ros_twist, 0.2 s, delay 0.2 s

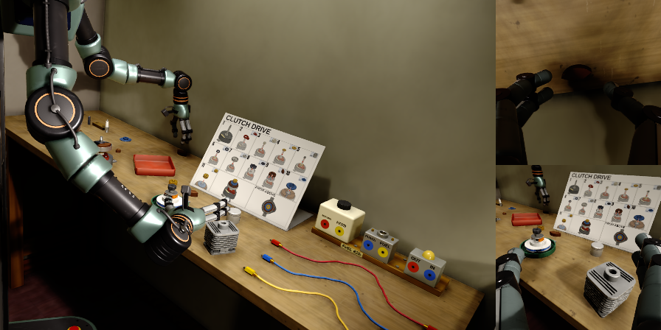R 407 -322 137, 49 87 -7, 87 -48 14, 126, tips 0 -75 146, 12 74 147, -12 74 147. L 530 401 78, 11 6 -99, -30 95 2, 60, tips 0 39 146, 12 -38 146, -12 -38 146. Base. Camera 105 -1242 599, 39 86 -33, 92 -35 17

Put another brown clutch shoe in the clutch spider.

right_twist: {linear: {x: 0.000, y: 0.000, z: 0.000}, angular: {x: 0.00, y: 0.00, z: 0.00}}
right_gripper: {position: 0.126}
right_thumb: {thumb_x: 0.000, thumb_y: 0.000, thumb_z: 0.000}
right_index: {index_x: 0.000, index_y: 0.000, index_z: 0.000}
right_middle: {middle_x: 0.000, middle_y: 0.000, middle_z: 0.000}
left_twist: {linear: {x: 0.001, y: 0.005, z: -0.037}, angular: {x: -0.02, y: 0.04, z: 0.10}}
left_gripper: {position: 0.060}
left_thumb: {thumb_x: 0.000, thumb_y: 0.000, thumb_z: 0.000}
left_index: {index_x: 0.000, index_y: 0.000, index_z: 0.000}
left_middle: {middle_x: 0.000, middle_y: 0.000, middle_z: 0.000}
cmd_vel: {linear: {x: 0.000, y: 0.000}, angular: {z: 0.00}}
